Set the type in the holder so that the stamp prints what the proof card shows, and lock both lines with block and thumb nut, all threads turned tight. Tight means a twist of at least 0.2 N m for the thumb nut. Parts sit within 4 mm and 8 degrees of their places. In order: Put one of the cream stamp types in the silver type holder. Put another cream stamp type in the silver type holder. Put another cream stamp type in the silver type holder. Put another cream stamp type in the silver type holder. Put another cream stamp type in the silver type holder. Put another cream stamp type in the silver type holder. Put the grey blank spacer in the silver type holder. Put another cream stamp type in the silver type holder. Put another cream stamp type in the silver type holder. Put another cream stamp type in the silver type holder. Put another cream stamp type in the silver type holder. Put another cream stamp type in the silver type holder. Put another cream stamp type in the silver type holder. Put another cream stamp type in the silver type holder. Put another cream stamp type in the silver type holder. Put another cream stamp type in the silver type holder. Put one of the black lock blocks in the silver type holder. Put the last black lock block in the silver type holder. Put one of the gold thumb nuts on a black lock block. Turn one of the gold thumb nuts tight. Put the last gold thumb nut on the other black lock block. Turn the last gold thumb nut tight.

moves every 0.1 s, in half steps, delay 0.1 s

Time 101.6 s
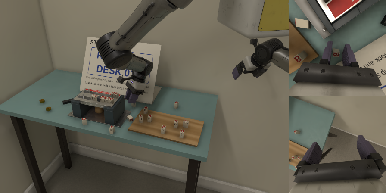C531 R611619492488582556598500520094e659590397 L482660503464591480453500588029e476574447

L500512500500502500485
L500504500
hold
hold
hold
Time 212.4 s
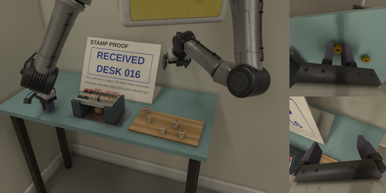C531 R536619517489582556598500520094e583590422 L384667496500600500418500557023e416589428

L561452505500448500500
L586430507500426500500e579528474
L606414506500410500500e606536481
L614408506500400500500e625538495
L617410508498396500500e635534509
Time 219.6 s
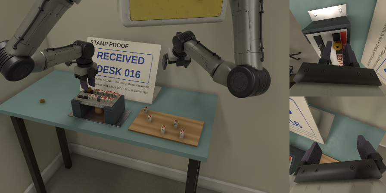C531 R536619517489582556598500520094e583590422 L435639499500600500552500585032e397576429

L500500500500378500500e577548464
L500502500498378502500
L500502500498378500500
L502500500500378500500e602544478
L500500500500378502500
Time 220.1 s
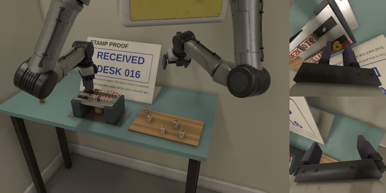C531 R536619517489582556598500520094e583590422 L435639500501600500448501585032e417588420

L502500500500376502500
L500500502500378502500
L500500502500378500500e623530511
L500500502500378500500
L502500500500378500500
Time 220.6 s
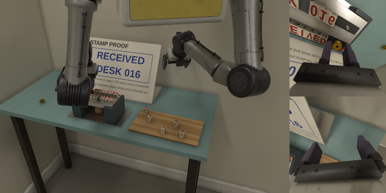C531 R536619517489582556598500520094e583590422 L435639499501600500400501492032e446597418

L500500502500390502500
L500500502498410502500
L500506502500440502500
L500520500500472502500
L498524500500494500482
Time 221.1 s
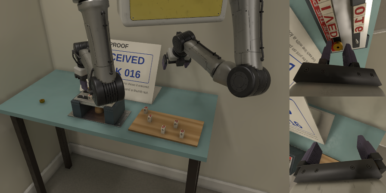C531 R536619517489582556598500520094e583590422 L435639499500600500435500424032e470599426

hold
hold
hold
hold
hold
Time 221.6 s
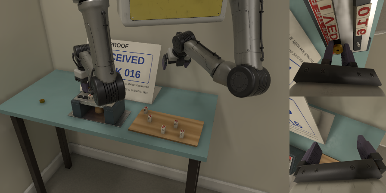C531 R536619517489582556598500520094e583590422 L435642500500600500435500424025e471599426

L502500500500514500500
L502500500500540500500
L500500500500572500500
L500500500500600500500
L500500500500616500500
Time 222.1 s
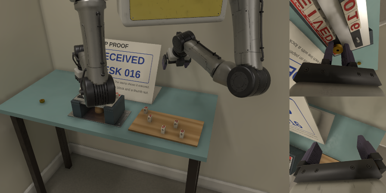C531 R536619517489582556598500520094e583590422 L435642500500600500413500451025e464599423

L500500500500622500500
L500500500500624500500
L498500500500624500500e384470494
L498500500500624500500
L498500500500624500500
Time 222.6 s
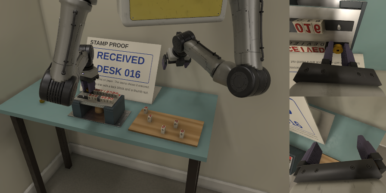C531 R536619517489582556598500520094e583590422 L435642500500600500416500554025e434594418

L498500500500624500500e396458518
L498500500500624500500
L498500500500622500500
L498500500500624500500e421456537
L498500502500622500500
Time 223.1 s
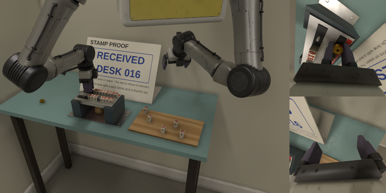C531 R536619517489582556598500520094e583590422 L435642499500600500499500600025e408583423

L498500502500624500500
L498500502500624500500e448460541
L498500502500624500500
L498500502502624500500
L499500504502624500500
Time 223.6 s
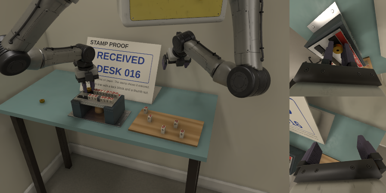C531 R536619517489582556598500520094e583590422 L435642499500600500593500537025e393573433

L499500504500612500500e475474532
L501500504500590500500
L501500504500560500500
L501500504502530500500
hold
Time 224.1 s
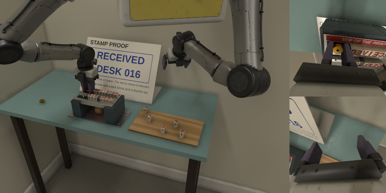C531 R536619517489582556598500520094e583590422 L435642499500600500592500460025e387566440

hold
L501500504500498500510
L501500504500500500508
hold
hold
L500498500
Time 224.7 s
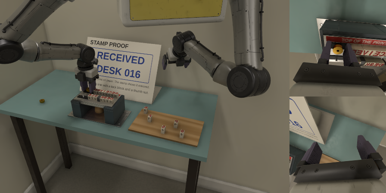C531 R536619517489582556598500520094e583590422 L435642500500600500591500459035e387566441

L500486498
L500474500500494500500
L500478500500472500500
L500492500500444500500
L502500498500414500500e520522475
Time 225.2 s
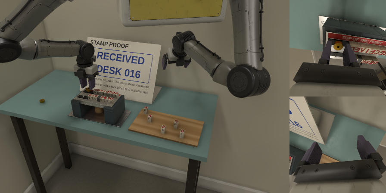C531 R536619517489582556598500520094e583590422 L435638499500600500596500471033e386565440

L502500500500390500500
L500500500500380500500
L500502500500376500500e537538462
L500502500500376500500
L502500500500376500500e552542459
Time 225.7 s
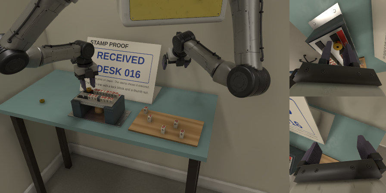C531 R536619517489582556598500520094e583590422 L435639500501600500577500564033e392572433

L500498500500378502500
L500500500500376502500e569546461
L500502500500376500500
L500502500500378500500e586548466
L500500500500378500500
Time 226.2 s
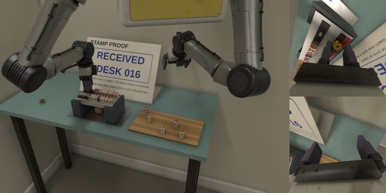C531 R536619517489582556598500520094e583590422 L435638499501600500478500598033e408583423

L502500500500376500500
L502500500498376502500e607544485
L500500500498376502500
L500502500500378500500
L500500502500378500500
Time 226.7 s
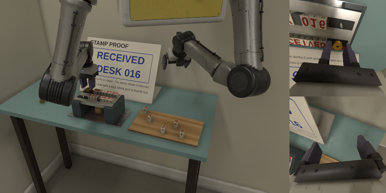C531 R536619517489582556598500520094e583590422 L435638499500600500403500525033e434594418

L500500502500378502500e625524523
L500500502500382502500
L502500502500400502500
L500502500500424500500
L498514502500458500500
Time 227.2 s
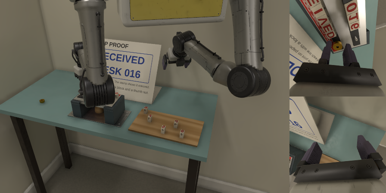C531 R536619517489582556598500520094e583590422 L435639499500600500426500432033e463599423

L500526500500484500482
L500520500
hold
hold
hold
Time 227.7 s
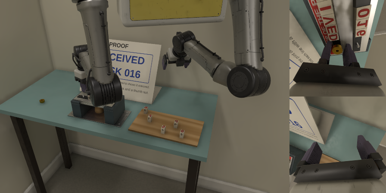C531 R536619517489582556598500520094e583590422 L435642499500600500436500424030e469599425

hold
L500500500500504500500
L500500500500528500500
L500500500500556500500
L500500500500586500500
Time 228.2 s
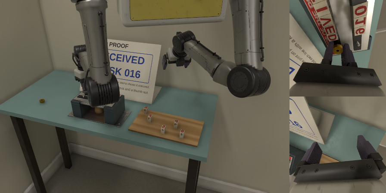C531 R536619517489582556598500520094e583590422 L435642499500600500426500432024e467599424

L500500500500610502500
L498500500500622500500
L498500500500624500500
L498500500500622500500
L498500500500624500500
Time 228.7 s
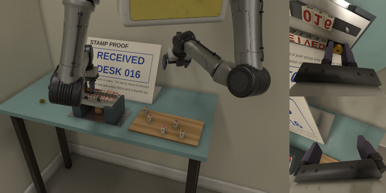C531 R536619517489582556598500520094e583590422 L435642499500600500403500524024e440596418

L498500500500624500500e393462513
L498500500500624500500
L500500502500624500500
L500500500500622500500e414456532
L500500502502622500500
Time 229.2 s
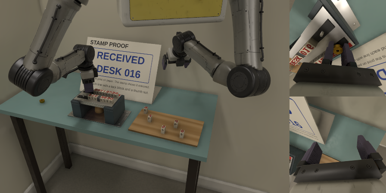C531 R536619517489582556598500520094e583590422 L435642499500600499467501594023e413586422

L500500502502624500500
L500500500500624500500e437458540
L500500500500624500500
L500500500500624500500
L500500500500624500500e461464536
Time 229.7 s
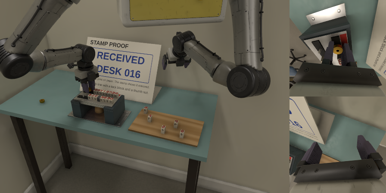C531 R536619517489582556598500520094e583590422 L435642499500600500576500565023e395575431

L500500500500624500500
L500500500500620500500
L500500500500600500500
L500500500500576500500
L500500500500544500500
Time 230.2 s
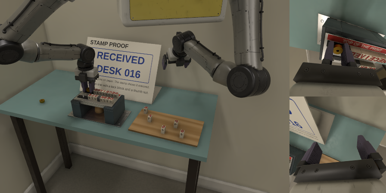C531 R536619517489582556598500520094e583590422 L435643499500600500596500472023e387566440

hold
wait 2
L500500500500500500510
L500500500500500500509
hold
hold
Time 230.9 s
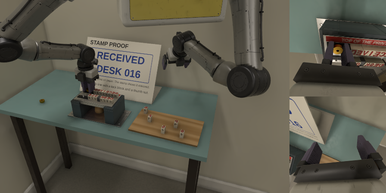C531 R536619517489582556598500520094e583590422 L435643499500600500591500459023e386565442

hold
hold
L500492502
L500478500
L498474500500486500500e496496490
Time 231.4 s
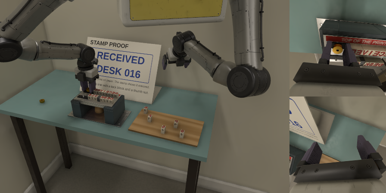C531 R536619517489582556598500520094e583590422 L435642499500600500591500459032e386565442

L498484500500460500500
L502496500500428500500
L502500500500400500500
L500500500500384500500
L500500500500378500500e533534465
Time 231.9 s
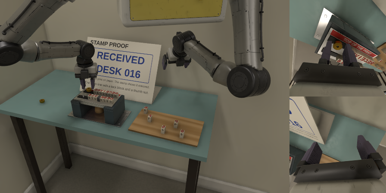C531 R536619517489582556598500520094e583590422 L435639499500600500599500515032e387567438

L500500500500376500500
L502502500500376500500e546540458
L500500500500378500500
L500500500500378500500
L500500500500376502500e567546461
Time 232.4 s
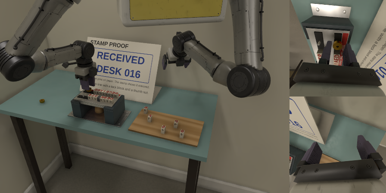C531 R536619517489582556598500520094e583590422 L435638499501600500532500595032e397576429

L500502500500378502500
L502502500500378500500e586550466
L500500500500378500500
L500500500500378500500
L500500500500378500500e609544485
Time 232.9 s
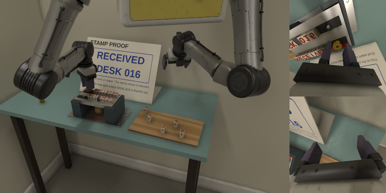C531 R536619517489582556598500520094e583590422 L435638499500600500431500572032e417588420

L502500500498378500500
L502500500498376500500
L500500502500378502500
L500500502500378502500
L502500500500390502500
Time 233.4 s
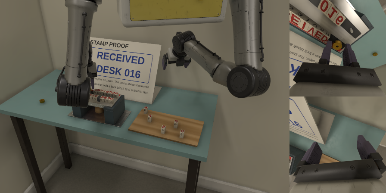C531 R536619517489582556598500520094e583590422 L435639499500600500404500471032e446597418

L502500502500410500500
L498508502500440500500
L498522500500472502500
L500526500500494502482
hold
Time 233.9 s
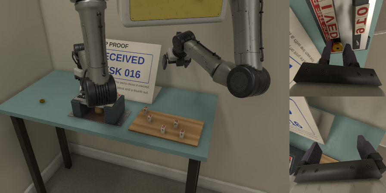C531 R536619517489582556598500520094e583590422 L435641499500600500435500424032e465600423

L500504500
hold
hold
hold
L500500500500514500500
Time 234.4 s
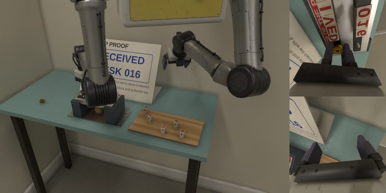C531 R536619517489582556598500520094e583590422 L435643499500600500435500424025e465599423

L500500500500540500500
L500500500500572500500
L500500500500600500500
L498500500500616500500
L498500500500622500500
